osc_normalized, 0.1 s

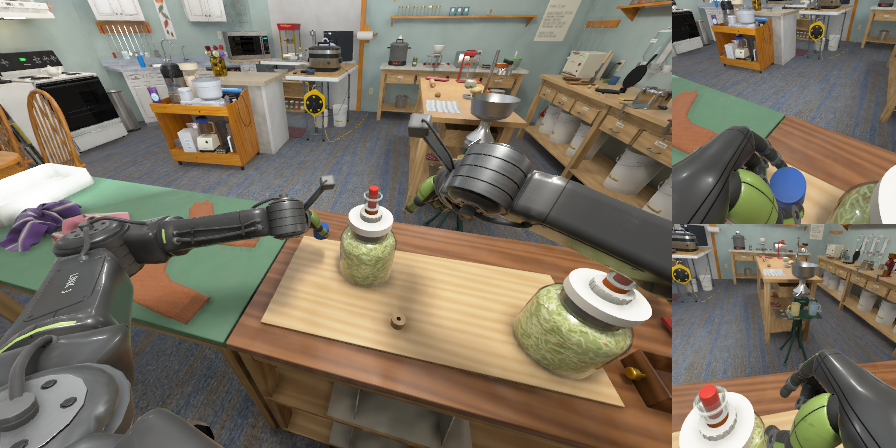R 543 60 283, 25 50 -83, 94 -32 9, 21, tips 15 22 124, 15 72 125, 7 43 74, -10 40 66, -22 39 60. L 541 280 142, 48 -30 -82, -54 -84 -1, 22, tips 15 -22 124, 15 -73 125, 7 -44 63, -10 -41 57, -22 -41 51. Base. Camera 102 38 559, 71 32 -63, 41 -91 0

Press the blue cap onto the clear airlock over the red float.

[-0.028, -0.096, -0.029, 0.048, 0.015, 0.019, 0.57, 0.000, 0.000, 0.000, 0.000, 0.000, 0.000, 0.000, 0.000, 0.000, 0.000, 0.000, 0.000, 0.000, 0.000, 0.000, 0.004, -0.037, 0.136, 0.001, 0.003, -0.047, 0.86, 0.000, 0.000, 0.000, 0.000, 0.000, 0.000, 0.000, 0.000, 0.000, 0.000, 0.000, 0.000, 0.000, 0.000, 0.000, 0.000, 0.000, 0.000]
